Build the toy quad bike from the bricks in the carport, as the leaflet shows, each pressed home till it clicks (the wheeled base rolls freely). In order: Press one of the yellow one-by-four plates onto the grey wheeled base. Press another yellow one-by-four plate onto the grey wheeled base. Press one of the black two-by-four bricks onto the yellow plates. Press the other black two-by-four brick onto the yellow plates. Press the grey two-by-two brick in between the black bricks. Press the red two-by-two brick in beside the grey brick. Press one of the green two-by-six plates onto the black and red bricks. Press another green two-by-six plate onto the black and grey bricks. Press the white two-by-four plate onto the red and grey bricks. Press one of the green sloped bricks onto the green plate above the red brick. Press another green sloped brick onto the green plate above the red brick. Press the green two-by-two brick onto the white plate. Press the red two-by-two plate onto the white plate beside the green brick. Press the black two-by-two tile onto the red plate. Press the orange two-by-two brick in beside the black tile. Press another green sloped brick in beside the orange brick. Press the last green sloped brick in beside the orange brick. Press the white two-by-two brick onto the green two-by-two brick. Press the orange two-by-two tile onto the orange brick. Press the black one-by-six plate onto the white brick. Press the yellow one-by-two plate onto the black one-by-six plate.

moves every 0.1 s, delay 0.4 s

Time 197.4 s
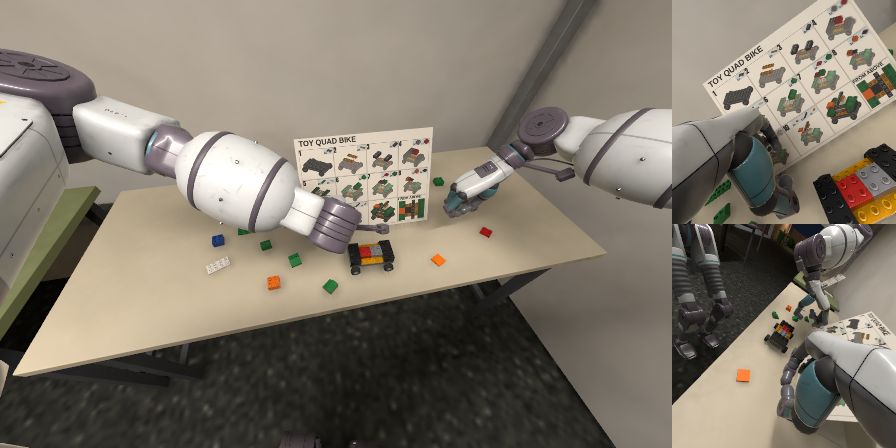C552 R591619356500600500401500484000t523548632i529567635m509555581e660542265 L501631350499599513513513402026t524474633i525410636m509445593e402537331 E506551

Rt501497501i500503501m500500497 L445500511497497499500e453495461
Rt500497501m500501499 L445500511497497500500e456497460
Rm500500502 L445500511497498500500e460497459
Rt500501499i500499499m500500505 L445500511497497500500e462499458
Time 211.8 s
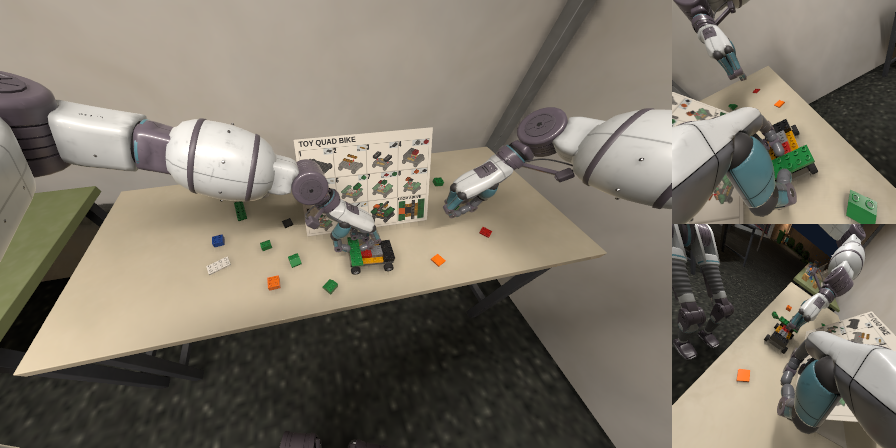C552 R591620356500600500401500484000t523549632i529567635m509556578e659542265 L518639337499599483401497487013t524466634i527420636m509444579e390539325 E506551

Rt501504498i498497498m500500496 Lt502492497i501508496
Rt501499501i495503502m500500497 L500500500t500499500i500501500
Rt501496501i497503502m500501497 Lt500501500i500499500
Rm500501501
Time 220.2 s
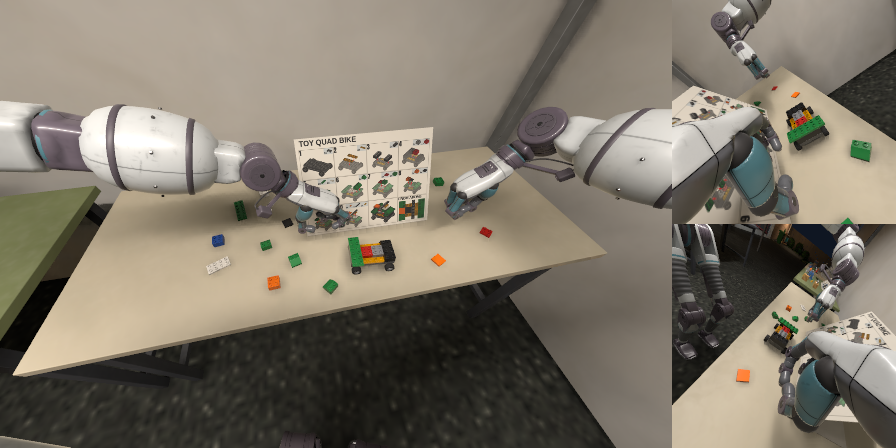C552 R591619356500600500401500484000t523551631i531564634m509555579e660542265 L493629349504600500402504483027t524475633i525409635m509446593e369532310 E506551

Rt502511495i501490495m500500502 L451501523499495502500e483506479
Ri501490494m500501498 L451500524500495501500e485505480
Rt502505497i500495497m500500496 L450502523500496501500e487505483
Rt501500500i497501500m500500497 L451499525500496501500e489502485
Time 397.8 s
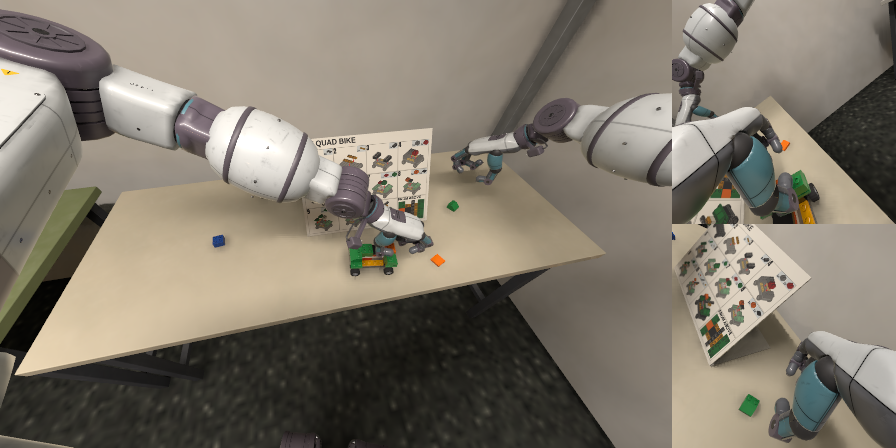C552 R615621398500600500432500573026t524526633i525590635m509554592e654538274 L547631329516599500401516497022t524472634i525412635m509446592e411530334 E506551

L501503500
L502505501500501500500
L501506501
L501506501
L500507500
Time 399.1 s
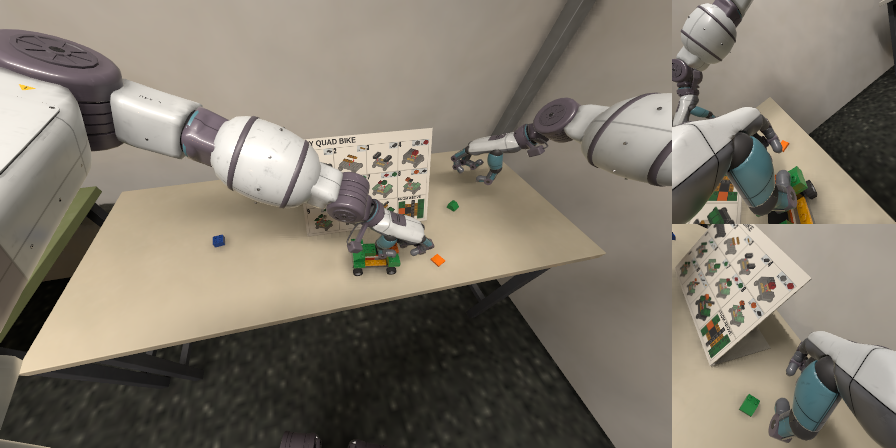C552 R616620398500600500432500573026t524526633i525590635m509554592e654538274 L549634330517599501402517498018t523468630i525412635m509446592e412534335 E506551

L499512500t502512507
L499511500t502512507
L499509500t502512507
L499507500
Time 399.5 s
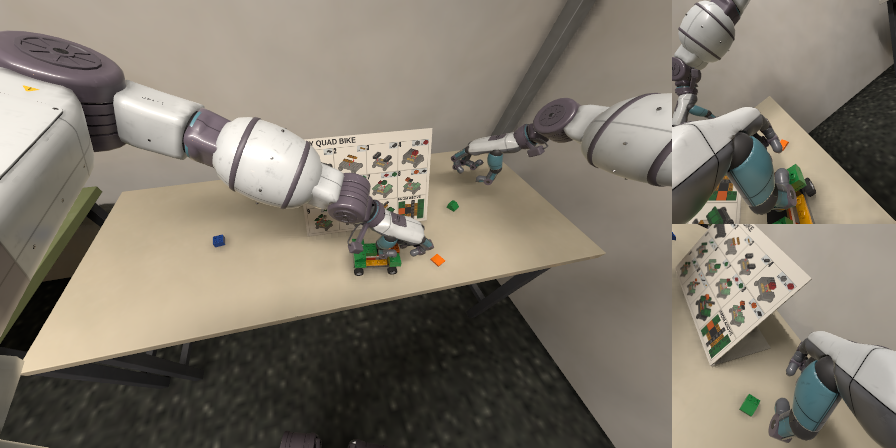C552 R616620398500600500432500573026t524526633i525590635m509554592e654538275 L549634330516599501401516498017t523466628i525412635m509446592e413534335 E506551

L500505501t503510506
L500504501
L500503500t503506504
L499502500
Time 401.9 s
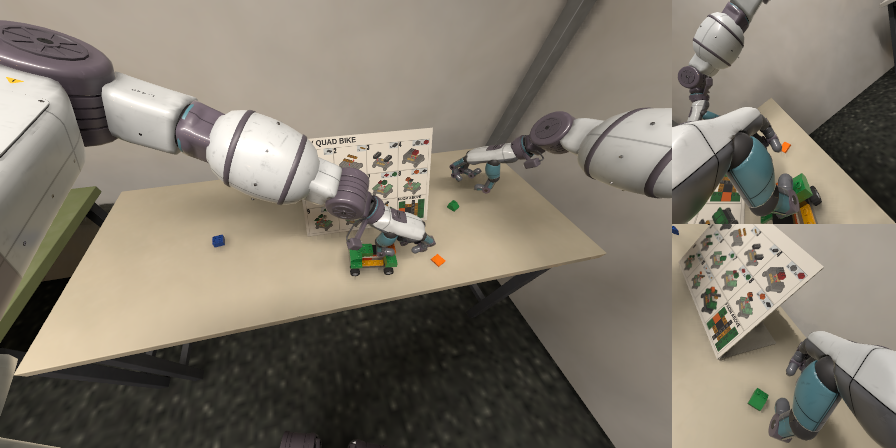C552 R616628394500600500432500573026t524526633i525590635m509554592e655541272 L548630329517599501401517498025t524473633i525410635m509446592e411531334 E506551

L444498514499495502500e447499474
R500497502 L443497515499495502500e445507470
L442501512498496502500e447509468
L443498514499496502500e453501467
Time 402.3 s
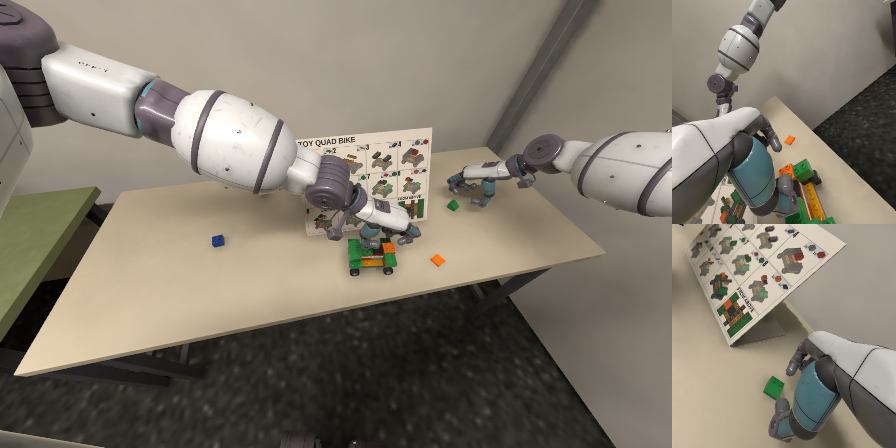C552 R616638390500600500432500573026t524526633i525590635m509554592e656544270 L535624332516599502401516495025t524474633i525410635m509446592e403521330 E506551

L443499514499496502500e455503465
L443499514499495502500e457507463
L443499515499495502500e459508462
L443498515499495503500
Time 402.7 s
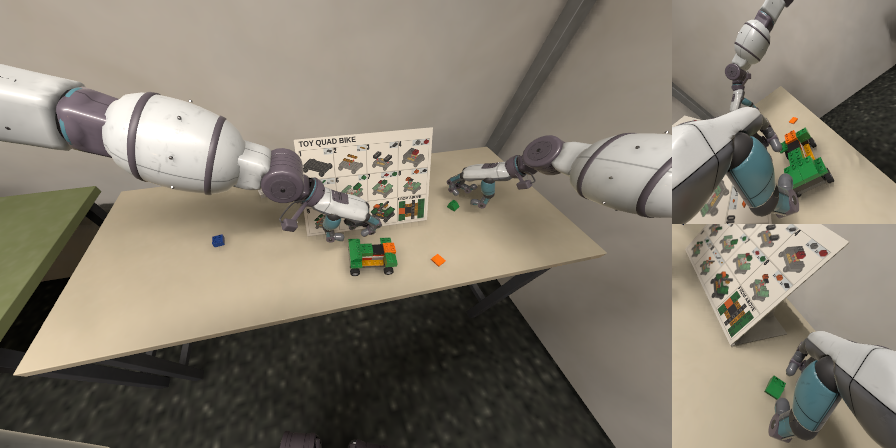C552 R616639390500600500432500573026t524526633i525590635m509554592e656545270 L512624338514599501402514488025t524474633i525410635m509446592e381523318 E506551

L444499517499496503500
L445498521499495503500e472509466
L447499526499495502500e479506472
L451498533499494502500
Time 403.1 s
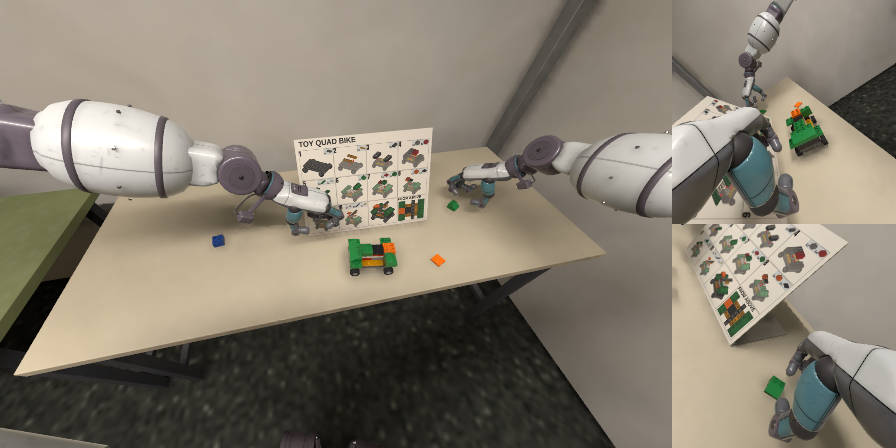C552 R616639390500600500432500573026t524526633i525590635m509554592e656545270 L489623344512599501403512481025t524474633i525410635m509446592e363525303 E506551

L456498538499494503500
L461499543499493503500
L468498548500493503500e506498509
Re500502500 L473498552500493503500e511495516
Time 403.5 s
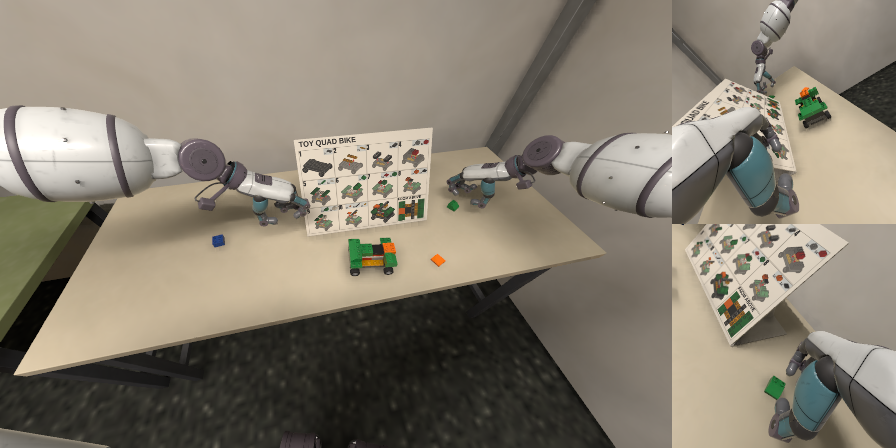C552 R616639390500600500432500573026t524526633i525590635m509554592e656545270 L467622353510599501404510475025t524474633i525410635m509446592e351530289 E506551

L478497554500494503500e515496521
L480496555500493503500e517498523
L481499555500493503500e519501525
L481498556500493503500e521501526
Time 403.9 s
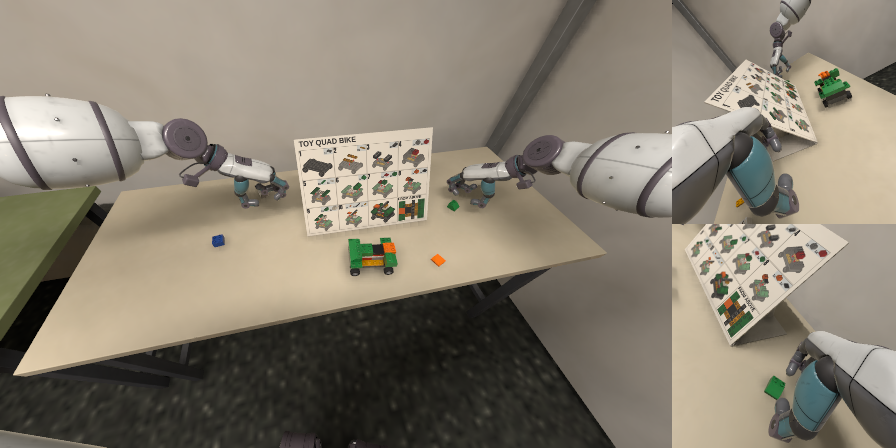C552 R616638390500600500432500573026t524526633i525590635m509554592e657544270 L452621371507600500406506466025t524474633i525410635m509446592e350531287 E506551

L483498553500494503500e522499525
L485498548501494502500e521499523
L488499538501495502500
L491499527501497502500
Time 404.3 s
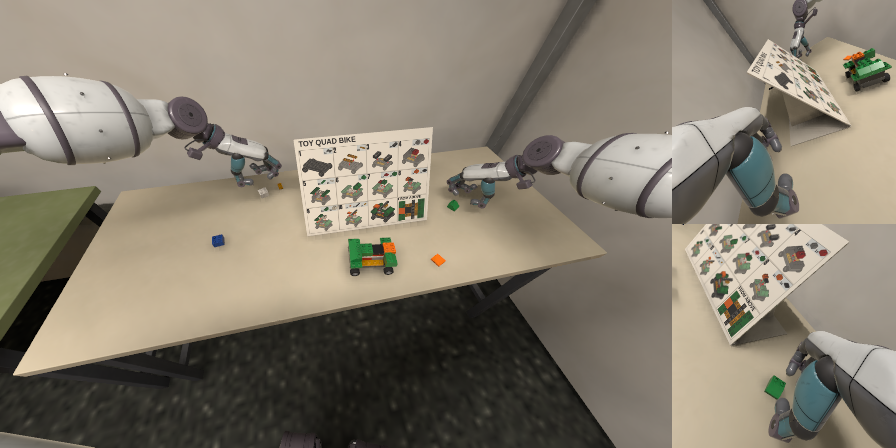C552 R616638390500600500432500573026t524526633i525590635m509554592e656545270 L443620393503600500410503457025t524474633i525410635m509446592e356530296 E506551

L495499515501498502500
L498500506501499501500
L500500501
hold
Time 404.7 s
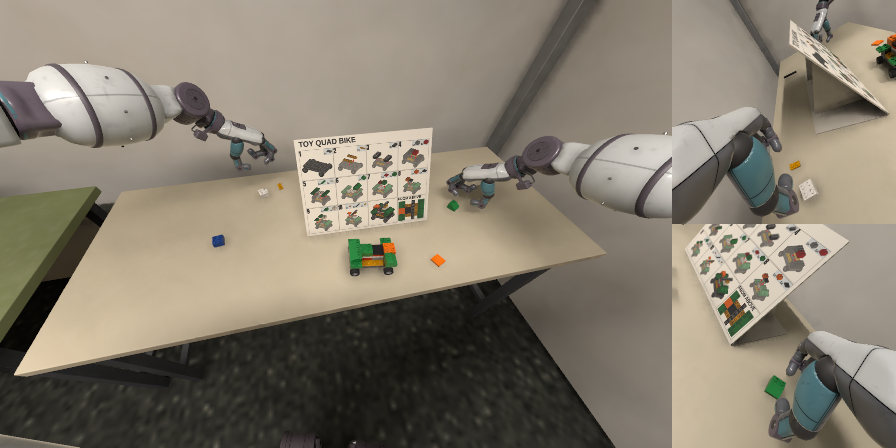C552 R616639390500600500432500573026t524526633i525590635m509554592e656545270 L437620411501600499413501451025t524474633i525410635m509446592e364531305 E506551

R500500500
R497504503
R492511508500501500500
R490517510
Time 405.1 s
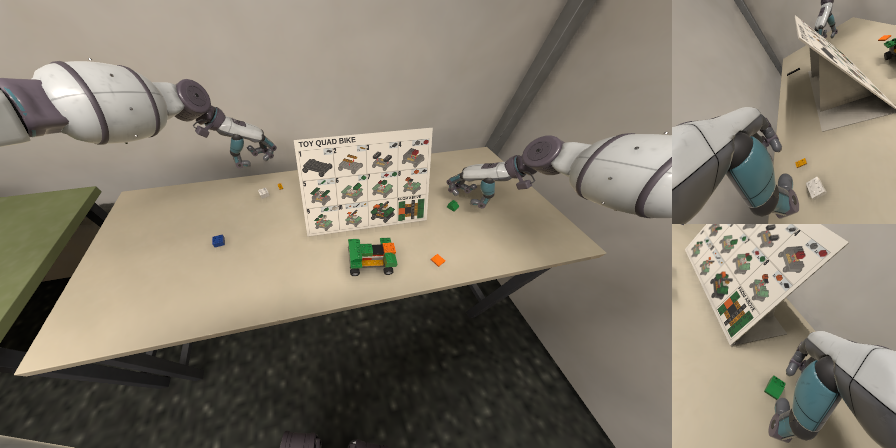C552 R616639390500600500432500573026t524526633i525590635m509554592e656545270 L436620414500600500414500450025t524474633i525410635m509446592e366532307 E506551

R493518508500501500500
R496518504e494506508
R499518501
R500516500
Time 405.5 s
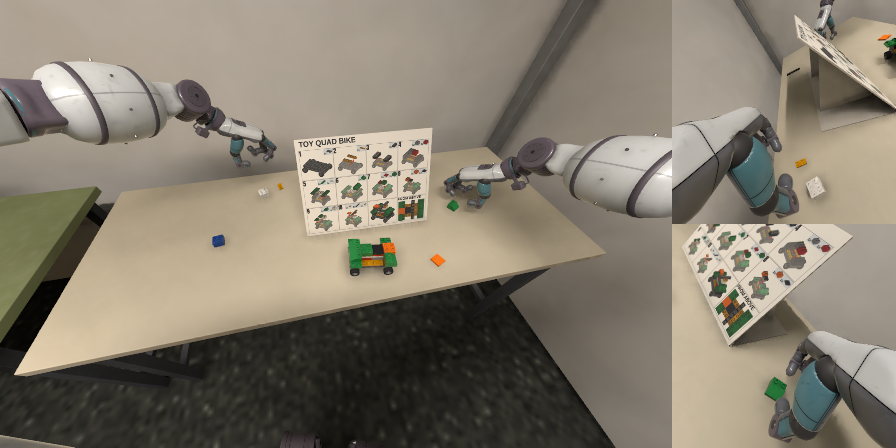C552 R614642392500600500433500574026t524526633i525590635m509554592e655547272 L436620414500600500414500450025t524474633i525410635m509446592e366532307 E506551

R500515500 L500500500
R499510500
R500505500
hold
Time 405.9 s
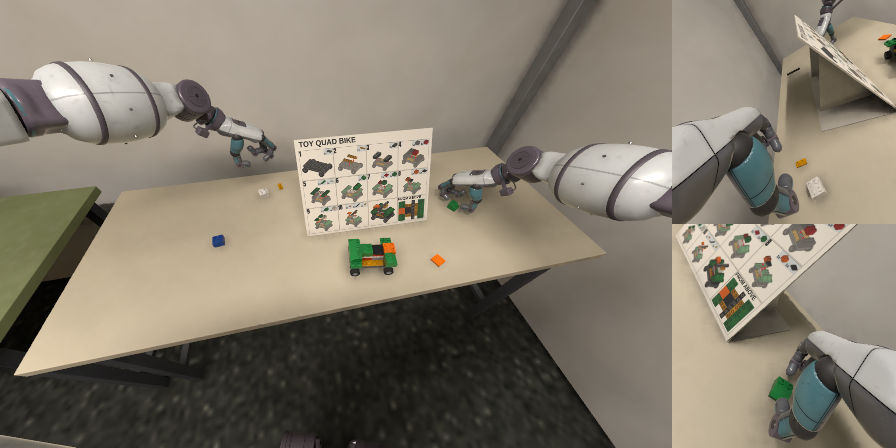C552 R613649394500600500433500574026t524526633i525590635m509554592e652550275 L436620414500600500414500450025t524474633i525410635m509446592e366532307 E506551

R500502499i499501501
hold
R500502500500501500500t500503500i500498501
R501501501500502500500t500505500i501496501
R502501501500503500500
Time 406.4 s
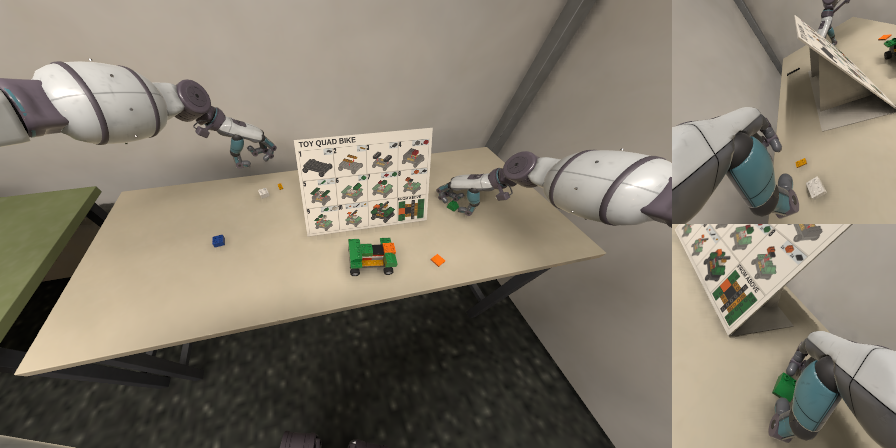C552 R613652394500600500433500574026t524526633i525589634m509554592e652553276 L436620414500600500414500450025t524474633i525410635m509446592e367532307 E506551

Rt499503500i500496501
Rt500502500i500496500
Rt500502500i500496500
Rt500502500i500495500
Rt500503500
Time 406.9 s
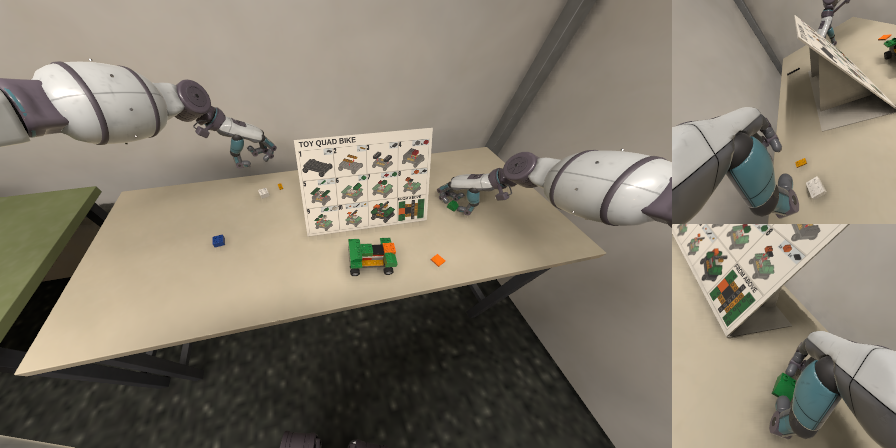C552 R613652394500600500435499576020t524530633i526586635m509554592e652552275 L436620414500600500414500450025t524474633i525410635m509446592e366532307 E506551

Rt500500499i500499500
Rt501506498i501495498m500500498
Rt501511496i502490496m500499496
Rt501512495i502489495
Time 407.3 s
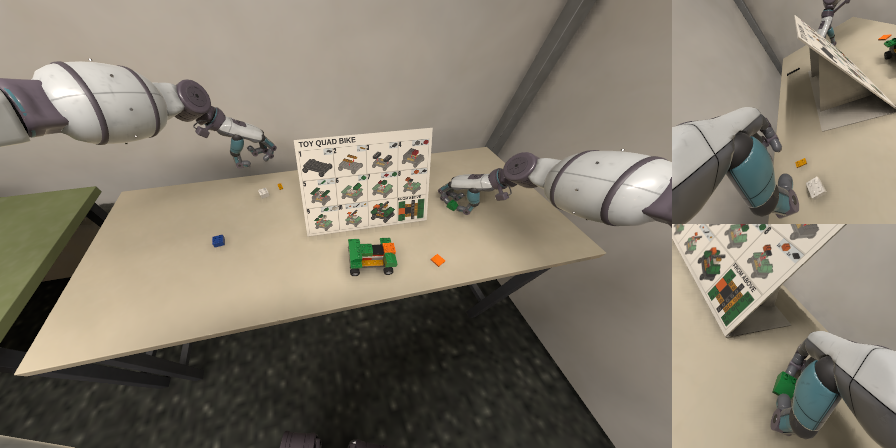C552 R613652394499600501436499576015t524533633i526581635m509554592e652552275 L436620414500600500414500450025t524474633i525410635m509446592e366532307 E506551

R500499500t501513495i502487495m500500496
R500495500m500500496
R500492500m500500496
R500490500m500500496
R500490500
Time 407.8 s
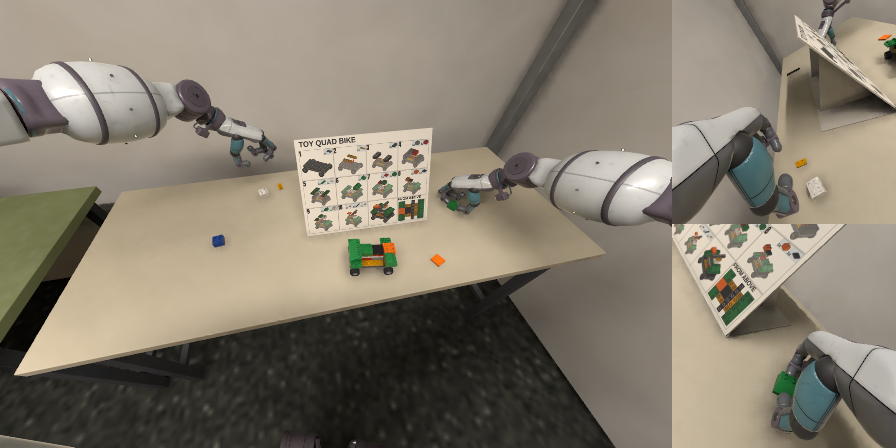C552 R613652394500600500436499576013t524534633i526581634m509553589e652552275 L436620414500600500414500450025t524474633i525410635m509446592e366532307 E506551

R500490500m500500496
R500488500e501489501
R500482500e502486500
R499472500t501513495m500501498e504485497
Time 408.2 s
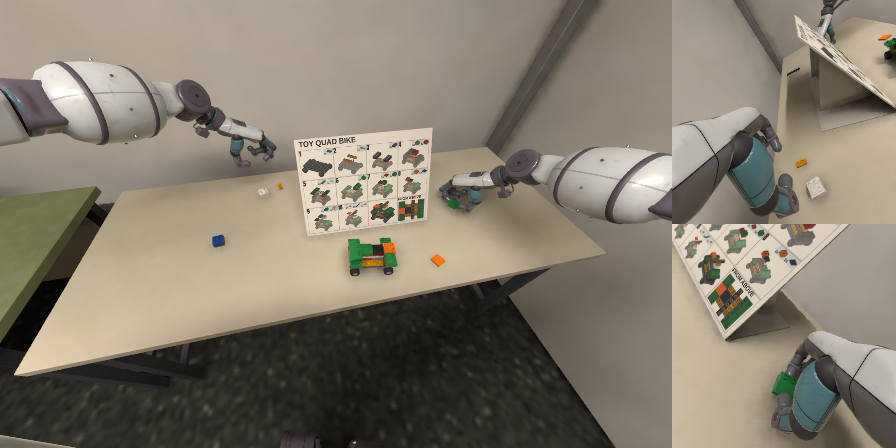C552 R613649394500600500436500576013t524534633i526580635m509554583e653551275 L436620414500600500414500450025t524474633i525410635m509446592e366532307 E506551

R498463498499499500500e505484495
R491461492499497500500e506481493
R481467484498494499500
R471478474497490499500
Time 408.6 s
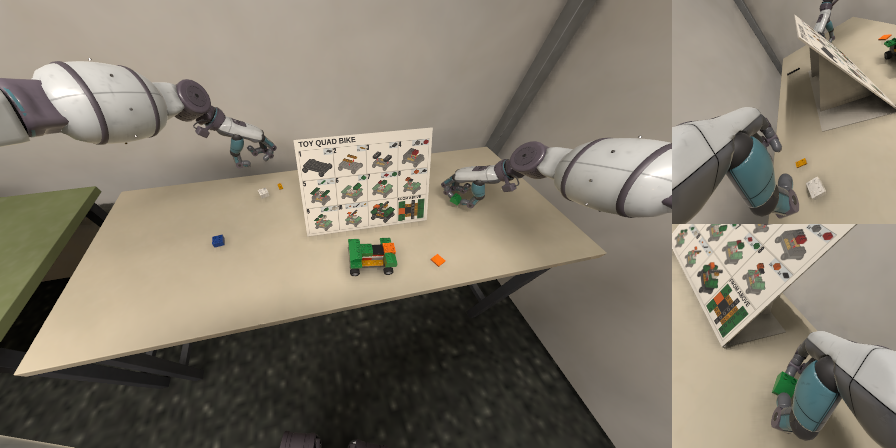C552 R613643394500600500436499576013t524534633i526580635m509554580e653547274 L436620414500600500414500450025t524474633i525410635m509446592e366532307 E506551

R464486468497488500500
R460493465497487500500e504494494
R459497463496487500500e502495497
R458498464496486500500e501496498
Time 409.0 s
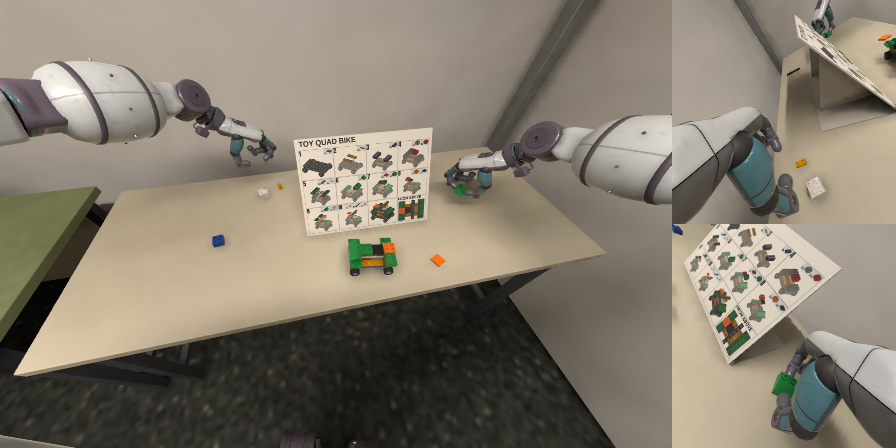C552 R608629389501600499431501573013t524534634i526580635m509555579e656539271 L436620414500600500414500450025t524474633i525410635m509446592e366532307 E506551

R457500464496486500500e499496501
R456501466496485500500e497498505
R455501468495484501500e494500510
R453501470495484501500e491501515
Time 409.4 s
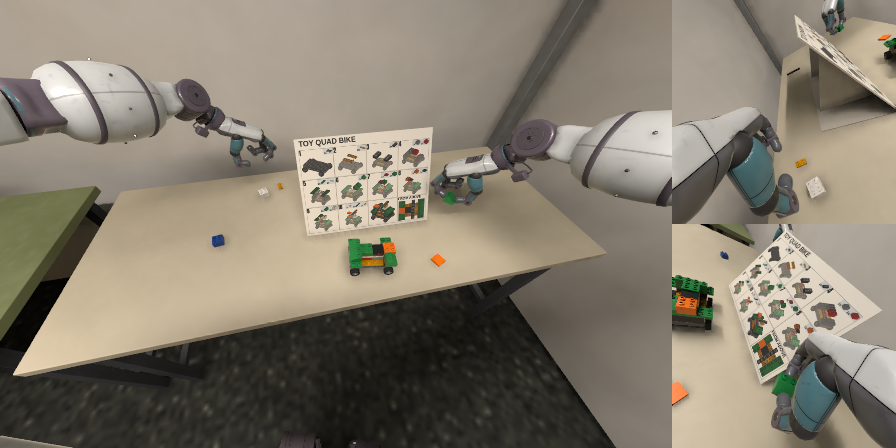C552 R592626375502600495419505559013t524534634i526580635m509555579e658536267 L436619414500600500414500450025t524474633i525410635m509446592e366532307 E506551

R451499473495483501500e487501520
R449501475494482501500e482503527
R449501479494481502500e477504532
R449502482494481502500
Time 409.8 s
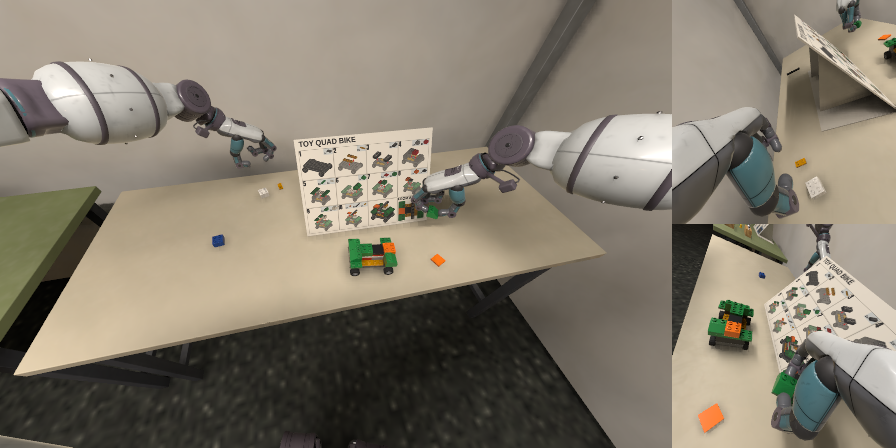C552 R574626361504600491409507540013t524534634i526580635m509555579e657535269 L436620414500600500414500450025t524474633i525410635m509446592e366532307 E506551

R451502484495482502500
R462507486495485501500
R478512492497491501500e484507518
R491512497498496501500e491506509
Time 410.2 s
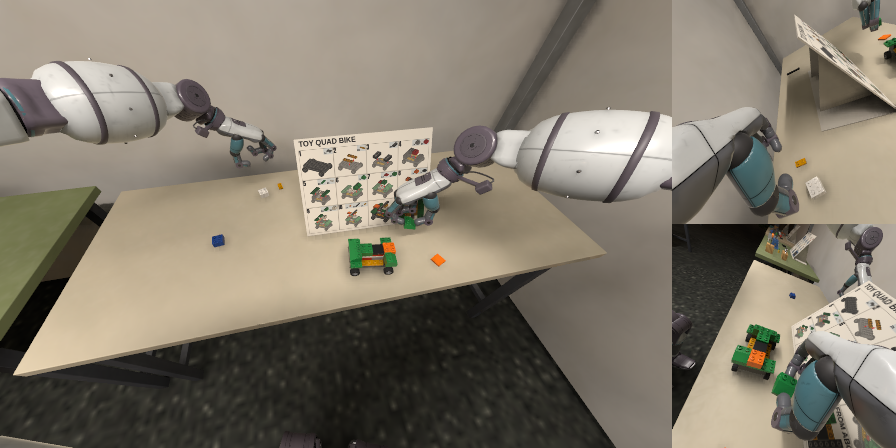C552 R554626351506599486401508515013t524534634i526580635m509555579e651536279 L436620414500600500414500450025t524474633i525410635m509446592e366532307 E506551

hold
R500501500
hold
hold
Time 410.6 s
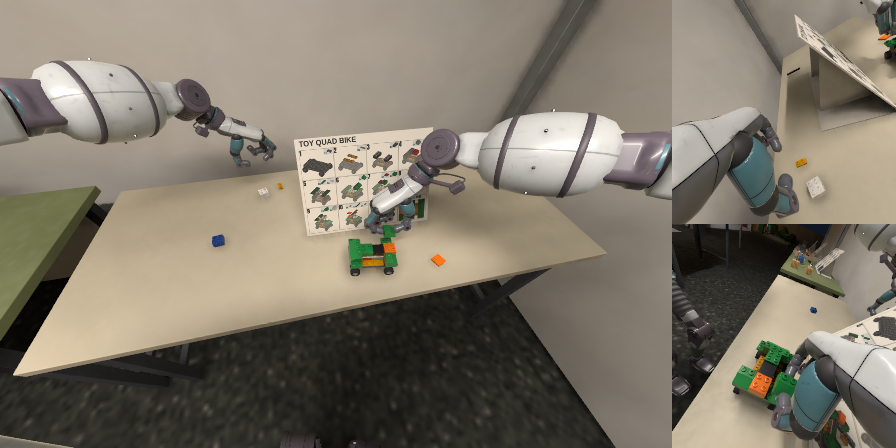C552 R541629346508598482400507497013t524534634i526580635m509555579e642539289 L436620414500600500414500450025t524474633i525410635m509446592e367531307 E506551

R500502500500501501500
R501505499500502501500
R502507499500502501500
R501506499
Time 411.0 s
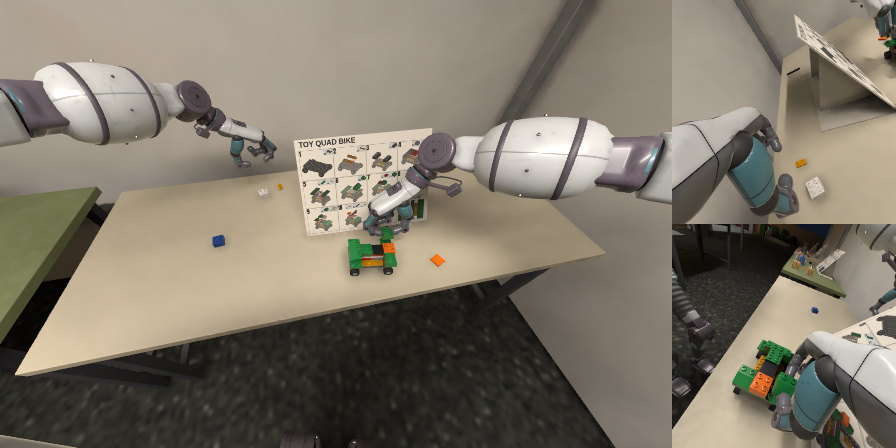C552 R540631346507598481400507496013t524534634i526580635m509555579e641541290 L436620414500600500414500450025t524474633i525410635m509446592e366532307 E506551

R500506500
R500506500
R500505500
R500502500
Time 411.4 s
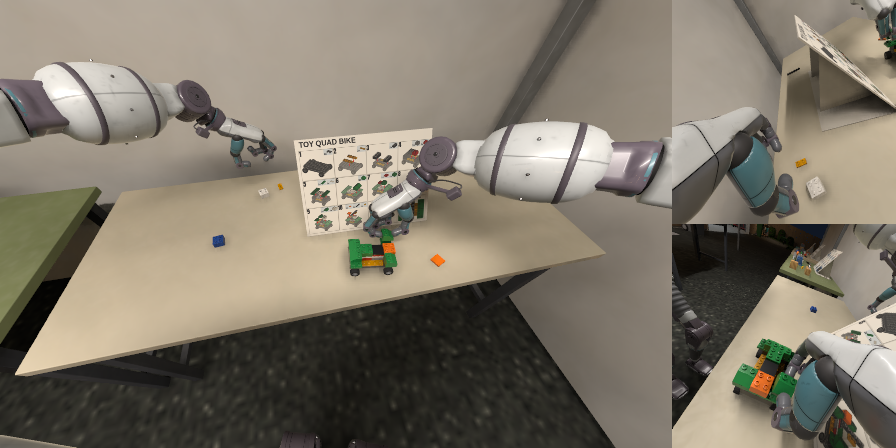C552 R541633346506598481400505498013t524534634i526580635m509555579e642542290 L436620414500600500414500450025t524474633i525410635m509446592e366532307 E506551

hold
hold
R500503500499500500500
R500506500497500500500
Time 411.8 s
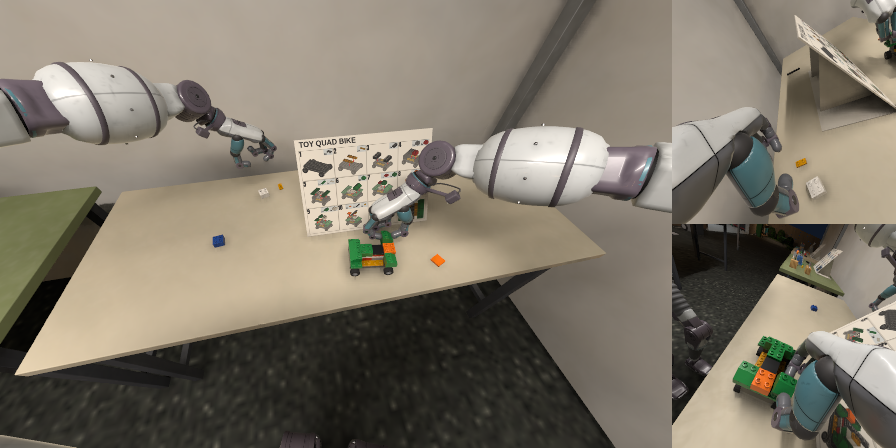C552 R541635346506598481400505498013t524534634i526580635m509555579e642543290 L436620414500600500414500450025t524474633i525410635m509446592e367532307 E506551

R501507500
R501505500
R500503498
R500501497
R500501497
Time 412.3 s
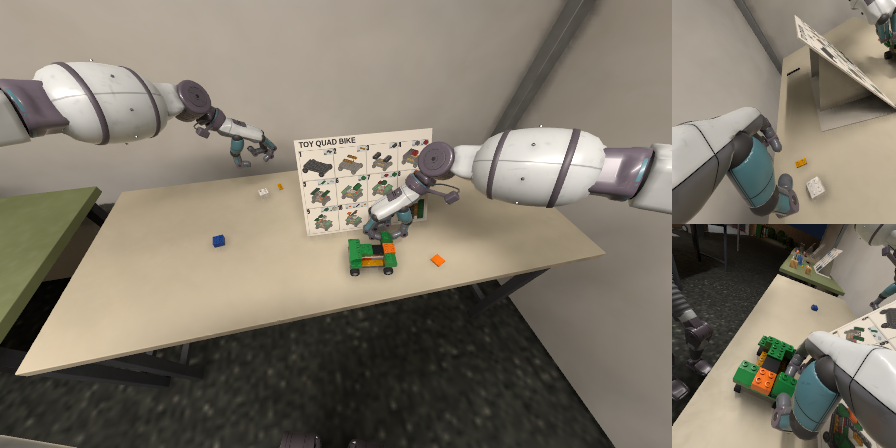C552 R541636346505598479400505498013t524534634i526580635m509555579e641544290 L436620414500600500414500450025t524474633i525410635m509446592e366532307 E506551

R500501498
R500501500
R500501501
R501501500e500497501
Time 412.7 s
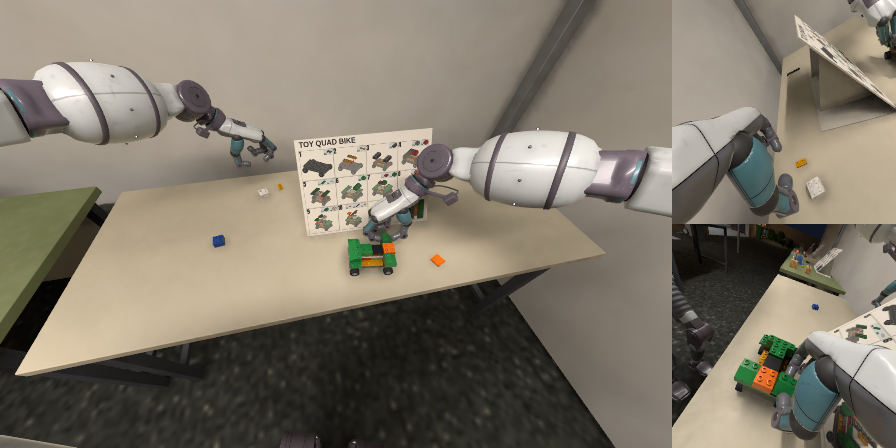C552 R541637346505598479400505498013t525534634i526580635m509555579e641545290 L436620414500600500414500450025t524474633i525410635m509446592e366532307 E506551

R501501499501500500500
R500501498504500500500
R500501498507500500500
R501501498508500501500
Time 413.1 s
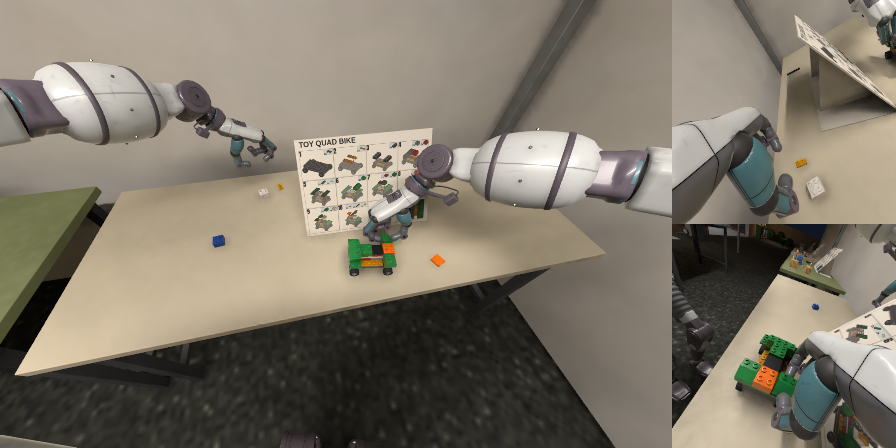C552 R541637345505598479400505498013t525534634i526580635m509555579e641545290 L436620414500600500414500450025t524474633i525410635m509446592e366532307 E506551

R501501498508500501500
R500501498508500501500
R500502498507500500500
R500502500
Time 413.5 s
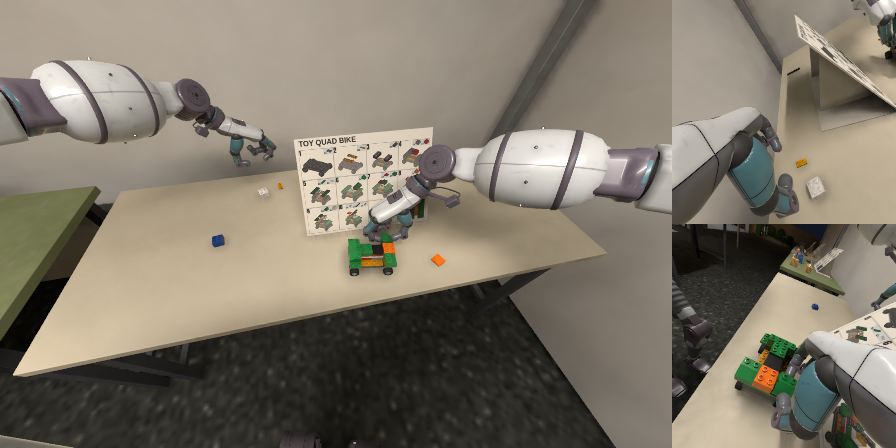C552 R541636345506598484400505498013t525534634i526580635m509555579e642543289 L436619414500600500414500450025t524474633i525410635m509446592e366532307 E506551

R499503501
R499504501
R500506500
R501506500
